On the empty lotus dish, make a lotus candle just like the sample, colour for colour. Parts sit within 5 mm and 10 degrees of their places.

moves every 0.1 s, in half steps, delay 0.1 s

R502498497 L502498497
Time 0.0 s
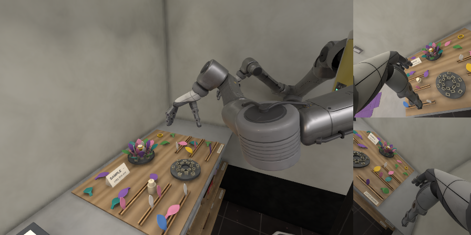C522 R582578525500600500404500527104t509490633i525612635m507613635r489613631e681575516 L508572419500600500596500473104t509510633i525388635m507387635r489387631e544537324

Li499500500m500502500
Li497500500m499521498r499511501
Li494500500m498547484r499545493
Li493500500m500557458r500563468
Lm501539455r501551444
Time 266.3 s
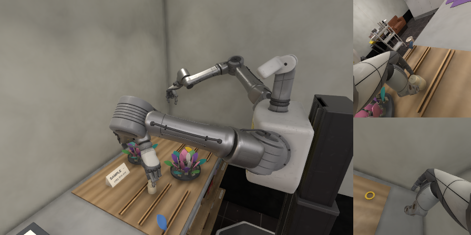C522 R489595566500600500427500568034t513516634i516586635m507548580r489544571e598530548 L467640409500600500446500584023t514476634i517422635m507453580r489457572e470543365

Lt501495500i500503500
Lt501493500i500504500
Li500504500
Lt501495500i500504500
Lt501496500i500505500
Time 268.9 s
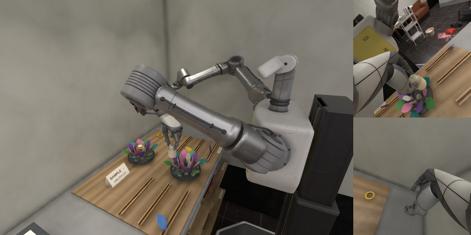C522 R489595566500600500427500568034t513516634i516586635m507548580r489544571e598530548 L498607434499600499419499558011t516467634i517429635m507451568r489453560e480524377

L558588543502478497500t500489497
L535594523503486499500t500489497
L516580508t500489497
L509554501t500489497
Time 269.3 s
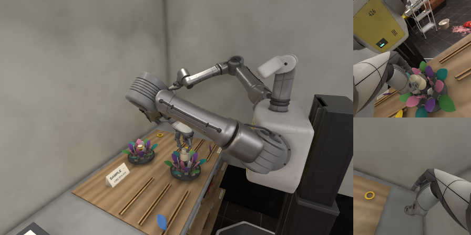C522 R489595566500600500427500568034t513516634i516586635m507548580r489544571e598530548 L508624443499600499412500547011t516467634i517429635m507451568r489453560e477534386

L504528501t500489497
L503510499t500489497
L501502498t500489497
Lt500489497
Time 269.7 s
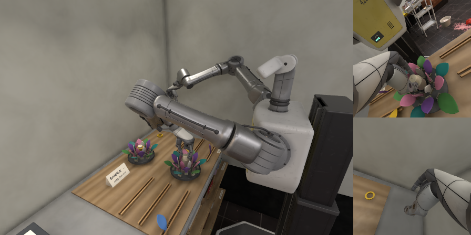C522 R489595566500600500427500568034t513516634i516586635m507548580r489544571e598530548 L508630443499600500411499547011t516467634i517429635m507451568r489453560e476536387

Lt500489497
L501500496t500489497
L499502497t500489497
L499504497t500489497
L499506497t500489497
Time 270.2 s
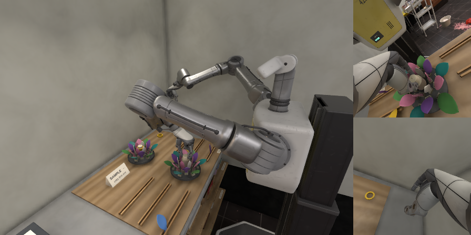C522 R489595566500600500427500568034t513516634i516586635m507548580r489544571e598530548 L508630443499600500411499547011t516467634i517429635m507451568r489453560e476537387

L499508497t500489497
L499508497t500489497
L501510498t500489497
L502510497t500489497
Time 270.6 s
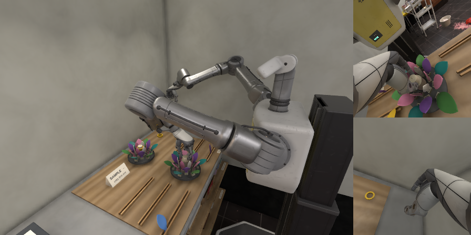C522 R489595566500600500427500568034t513516634i516586635m507548580r489544571e598530548 L508632443499600500411500547011t516467634i517429635m507451568r489453560e475538387

L502508497t500489497
L499506497t500489497
L499504497t500489497
Lt500489497
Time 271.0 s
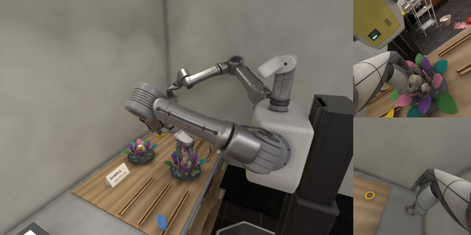C522 R489595566500600500427500568034t513516634i516586635m507548580r489544571e598530548 L508634443499600500411499547011t516467634i517429635m507451568r489453560e475539388

Lt500489497
Lt500489497
Lt500489497
Lt500495499i500505499
Lt500499500i500501500
Lt500501500i500499500
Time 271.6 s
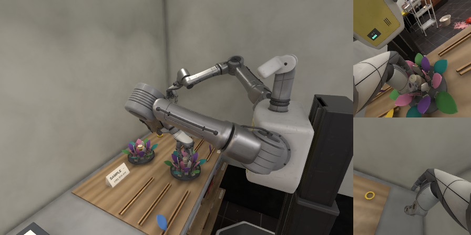C522 R489595566500600500427500568034t513516634i516586635m507548580r489544571e598530548 L508634443499600500411499547012t516468634i517428635m507451568r489453560e475539388

hold
Lt500501500i500499500
Lt500501500
Lt500502500i501498500
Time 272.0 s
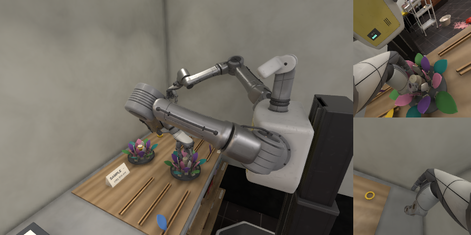C522 R489595566500600500427500568034t513516634i516586635m507548580r489544571e598530548 L508634443499600500411499547014t515470634i517427635m507451568r489453560e475539388

hold
L501500498t500503500i500499500m500501502r500501502
Li499500500m500501506r500502506
L502498497t500502500i499500500m500500506r500503507
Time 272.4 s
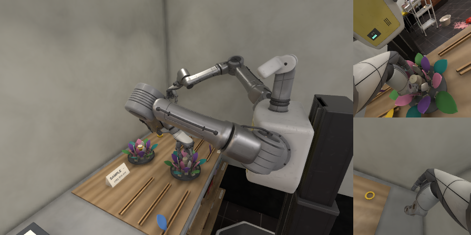C522 R489595566500600500427500568034t513516634i516586635m507548580r489544571e598530548 L508634443499600500411499547018t515473634i517425635m507452571r489454563e475539388

L502494497t500502500m500500507r500502507
L501486496i500499500m499500506r500501505
L499478497m499500502e504488498
L501472498m500500502e506484499
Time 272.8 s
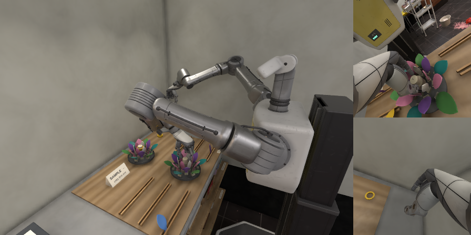C522 R489595566500600500427500568034t513516634i516586635m507548580r489544571e598530548 L508632443499600500412499547020t514474634i517424635m507452578r489456570e476538387

L501468498m500500502r500500501e505484496
L501474498e503490495
Le503494499
L502496497m500500501
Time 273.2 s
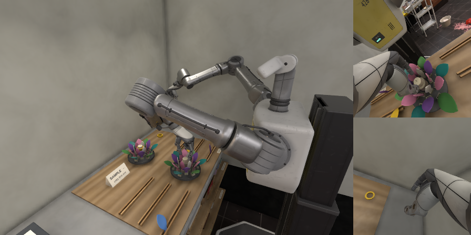C522 R489595566500600500427500568034t513516634i516586635m507548580r489544571e598530548 L508627443499600500411499546020t514474634i517424635m507453580r489456571e477534386

hold
hold
hold
R495506492500496500500 L494488494500498500500t500502500i500498500
R490520486500488500500 L485476486500496500500t499506500i499495500
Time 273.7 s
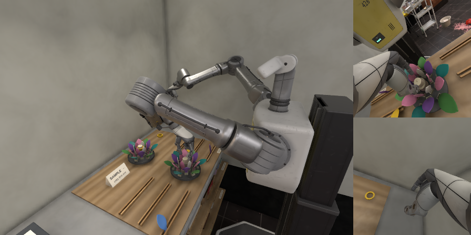C522 R489595566500600500426500567034t513516634i516586635m507548580r489544571e597530548 L508627443499600500411499546021t514475634i517423635m507453580r489456571e477534386

R478542476500478500500 L457466467501490498500t499509500i500492500
R467558466500468500500 L431466448501484498500t498510500i499490500
R457572460500462500500 L408470433500480500500i500493500
R455580459499460502500 L400474427499478502500i500496500
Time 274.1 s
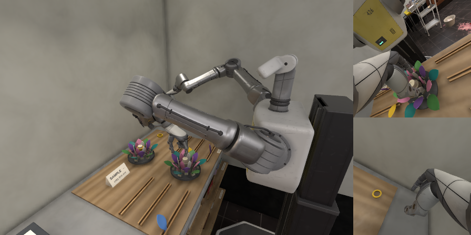C522 R482607560501600500414501551034t513516634i516586635m507548580r489544571e592535549 L495620434500600501407500537037t513485634i516413635m507453580r489456571e475532371

R455584459499458502500 L395480427500476500500e495500420
R455584459501456503500 L396484425500476500500
R456582457501456503500e441544495 L396484425499476502500
R456584457499458502500e437544490 L396484425497476501500e491530437
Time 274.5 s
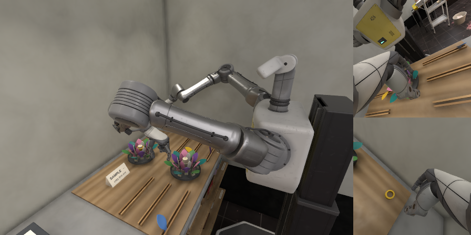C522 R473625552501600500403500522034t513516634i516586635m507548580r489544571e582544550 L473616419500600501402500520038t512487634i516412635m507453580r489456571e474532354

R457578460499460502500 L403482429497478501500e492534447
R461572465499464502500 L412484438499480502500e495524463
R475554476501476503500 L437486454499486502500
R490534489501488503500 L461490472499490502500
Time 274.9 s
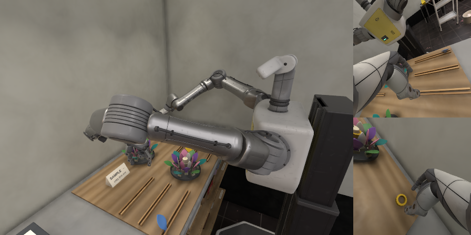C522 R465640545500600500400500498034t513516634i516586635m507548580r489544571e572552547 L455613406501600501400501506038t512487634i516412635m507453580r489456571e474536344

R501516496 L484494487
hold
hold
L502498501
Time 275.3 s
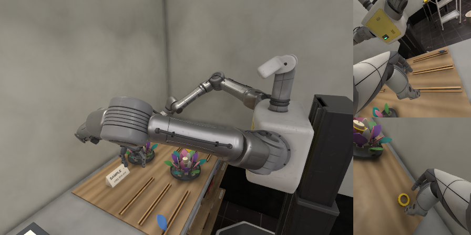C522 R465642544500600500400500496034t513516634i516586635m507548580r489544571e571554547 L453613404500600501400500504038t512487634i516412635m507453580r489456571e474537343

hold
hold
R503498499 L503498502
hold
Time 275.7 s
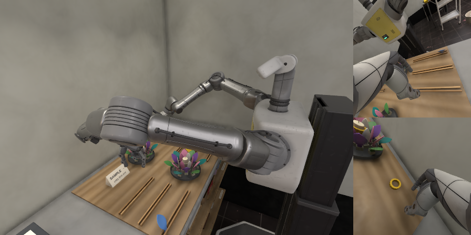C522 R464642544500600500400500496034t513516634i516586635m507548580r489544571e571554547 L453613404500600501400500504038t512487634i516412635m507453580r489456571e474537343

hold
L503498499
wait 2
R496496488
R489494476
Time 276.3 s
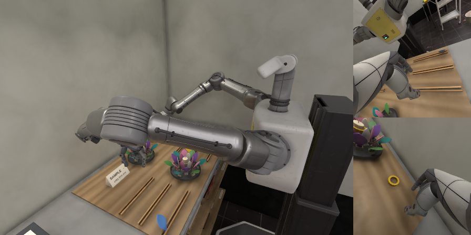C522 R464642544500600500400500496034t513516634i516586635m507548580r489544571e570554547 L453613405500600501400500504038t512487634i516412635m507453580r489456571e474537343

R476492456
R466492439e457498474
R461492429500498500500
R464494431
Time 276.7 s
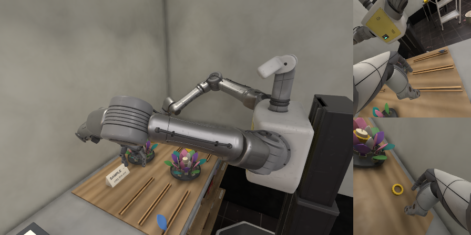C522 R457640533500600500400500496034t513516634i516586635m507548580r489544571e564553543 L453613405500600500400500504038t512487634i516412635m507453580r489456571e474537343

R477502451500500500500
R489508473
R498508492
hold
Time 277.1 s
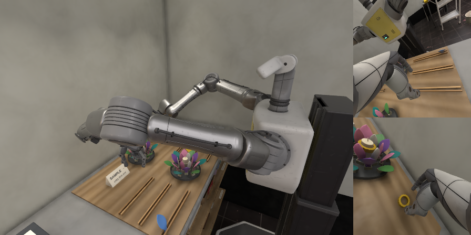C522 R454642526500600500400500496034t513516634i516586635m507548580r489544571e560555541 L453613404500600501400500504038t512487634i516412635m507453580r489456571e474537343

hold
hold
R503516499
R503534499
R503542499
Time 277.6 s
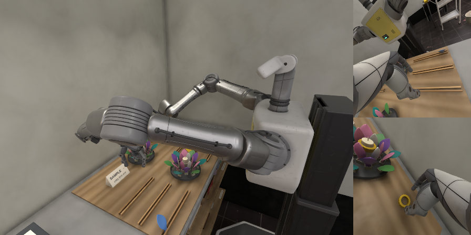C522 R454644526500600500400500496034t513516634i516586635m507548580r489544571e559558541 L453613404500600501400500504038t512487634i516412635m507453580r489456571e474537343

R503536499
R503524499
R503514499
R503504499
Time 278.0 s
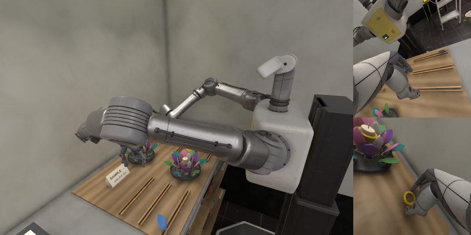C522 R454651526500600500400500496034t513516634i516586635m507548580r489544571e558562541 L453613405500600501400500504038t512487634i516412635m507453580r489456571e474537343

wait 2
Rt500502500i500498500
Rt501505500i500495500
Ri500495500
Ri500495500
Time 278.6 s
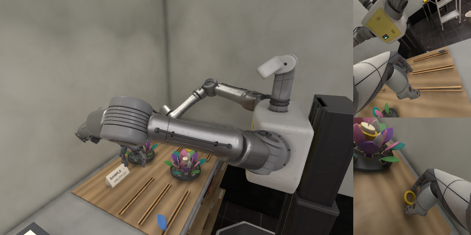C522 R454651526500600500400500496029t513519634i516582635m507548580r489544571e559562541 L453613404500600501400500504038t512487634i516412635m507453580r489456571e474537343

Rt500503500i500495500
Rt500503500i500495500
Rt500504500i500494500
Rt500502500i500497500
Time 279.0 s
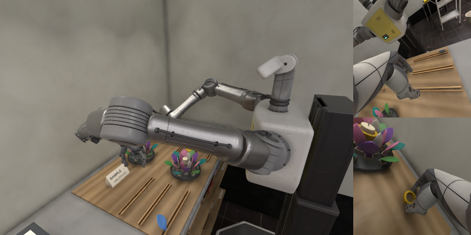C522 R454651526500600500400500496024t514522634i516577636m507547580r489544571e559562541 L453613404500600501400500504038t512487634i516412635m507453580r489456571e474537343

Rt500506499i501493499m500500498r500500498
Rt500508498i501491498m500500496r500500497
Rt500508498r500500497
Rt501510498i501490498m500500497r500500497
R504496498t501511498m500500497r500500497
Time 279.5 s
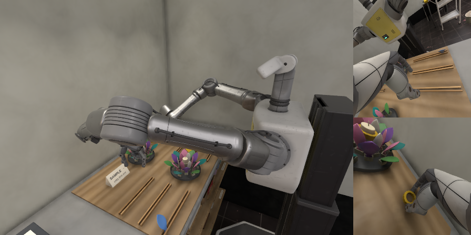C522 R454651526500600500400500496023t514522634i516576636m507547576r489544568e559562541 L453613404500600501400500504038t512487634i516412635m507453580r489456571e474537343

R504486498t501511499m500500497r500500497
R505472496500498500500t501510499m500500497r500500497e495476492
R514456478500488500500t501510499m500500497r500501497
R527442458500478500500
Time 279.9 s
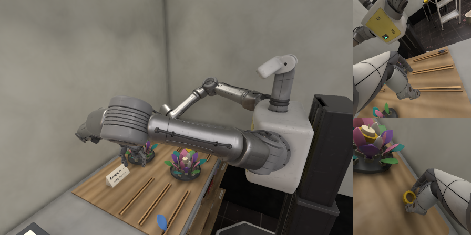C522 R454648526500600500400500494023t514523634i516576636m507548572r489544564e559558541 L453613405500600500400500504038t512487634i516412635m507453580r489456571e474537343

R543432438500466500500t501510498m500500497r500501498
R554428421500458500500
R561430411500452500500t501510498m500501498r500501498
R562438405498450499500e522458500
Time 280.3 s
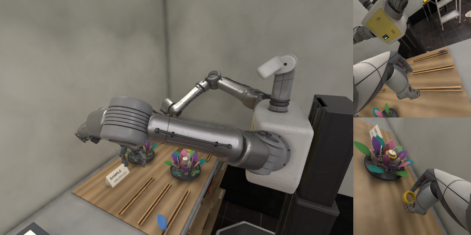C522 R463634512499600501405499470023t514523634i516576636m507548569r489545562e566546542 L453613404500600501400500504038t512487634i516412635m507453580r489456571e474537343

R565452401499448497500e514474500
R566464400499446497500e509490501
R567476398499446497500e503502502
R567486398499446497500e493516503
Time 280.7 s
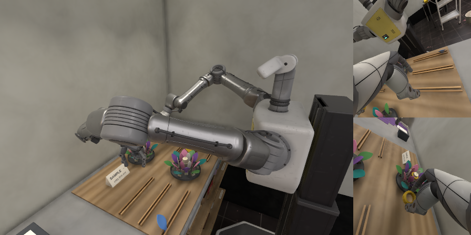C522 R476626493499600501422500437023t514523634i516576636m507549568r489546560e570542543 L453613404500600501400500504038t512487634i516412635m507453580r489456571e474537343

R568494396499444497500e486520500
R570498397497444498500e479522496
R570500397497444498500
R568500396499444497500
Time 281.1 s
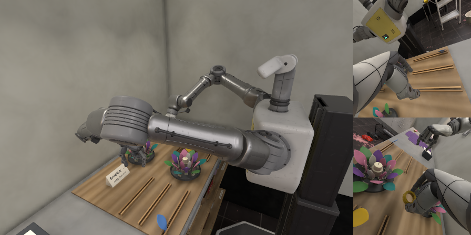C522 R489624472499600500452500412023t514523634i516576636m507549568r489546560e567544542 L453613404500600501400500504038t512487634i516412635m507453580r489456571e474537344

R568500396499446497500e455520478
R566500400498448499500
R558500411498452499500
R549504429498460499500
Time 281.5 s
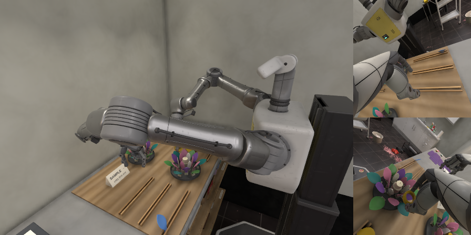C522 R503625451499600501487501401023t514523634i516576636m507549568r489546560e558547537 L453613404500600501400500504038t512487634i516412635m507453580r489456571e474537344

R533510453498474499500
R519514474498486499500
R509510489e488508492
hold
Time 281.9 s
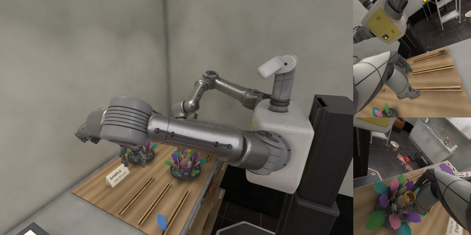C522 R508627443500600500504500400023t514523634i516576636m507549568r489546560e554550534 L453613404500600501400500504038t512487634i516412635m507453580r489456571e474537344

hold
hold
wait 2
R503498502
hold
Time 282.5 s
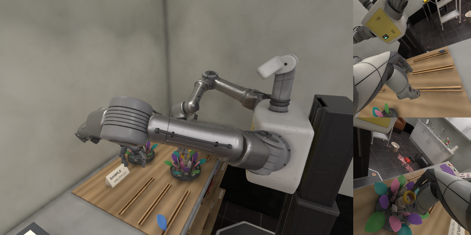C522 R508627443500600500504500400023t514523634i516576636m507549568r489546560e554549534 L453613404500600501400500504038t512487634i516412635m507453580r489456571e474537343

R503498502
hold
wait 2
R503508499
R502518501501498498500
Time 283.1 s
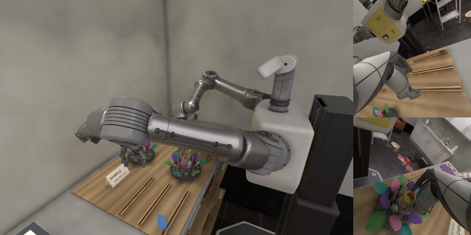C522 R508627443500600500504500400023t514523634i516576636m507549568r489546560e554550534 L453613404500600501400500504038t512487634i516412635m507453580r489456571e474537343

R502522501
R502520501500500500500
R503520499
R503520499
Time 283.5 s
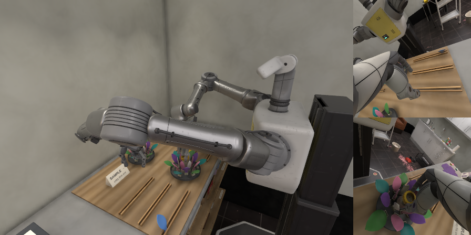C522 R508632443501600500505500400023t514523634i516576636m507549568r489546560e552553534 L453613404500600501400500504038t512487634i516412635m507453580r489456571e474537344

R503518499
R504514501
hold
hold
